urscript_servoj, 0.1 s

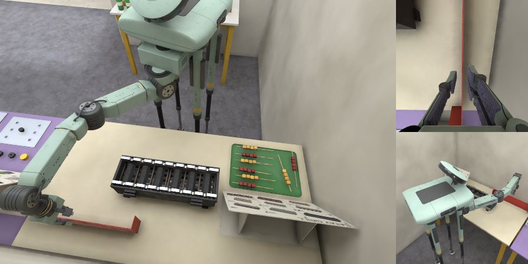R joints 27 101 -87 45 -84 100 -87, 902 -47 151, 0 0 -100, 96 27 0, 22. Torso joints 604. Base. Camera 864 457 985, -52 -21 -83, -40 92 2
servoj([0.4719, 1.7589, -1.5138, 0.7893, -1.4745, 1.7477, -1.5177])
rq_move(209)
set_torso([0.604])
set_base([0.000, 0.000, 0.0000])

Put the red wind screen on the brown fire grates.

servoj([0.4762, 1.7451, -1.5190, 0.8030, -1.4797, 1.7327, -1.5102])
set_base([0.000, 0.000, 0.0001])
